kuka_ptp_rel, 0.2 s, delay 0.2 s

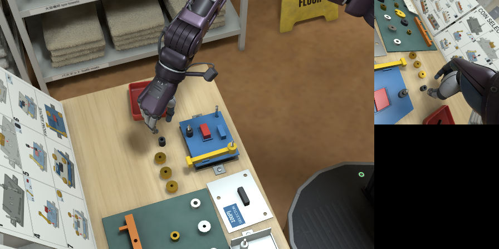R joints 112 42 -119 87 98 -42 16, 598 -152 927, -1 0 -100, 88 48 -1, 16, tips 13 20 105, 12 60 105, 6 37 62, -8 34 55, -18 33 50. Torso joints 568. Base. Camera 766 552 1923, -18 -56 -81, -94 34 -3

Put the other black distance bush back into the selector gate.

PTP_REL {A1 -0.83, A2 -0.06, A3 -0.13, A4 -0.01, A5 -0.93, A6 0.72, A7 0.57}
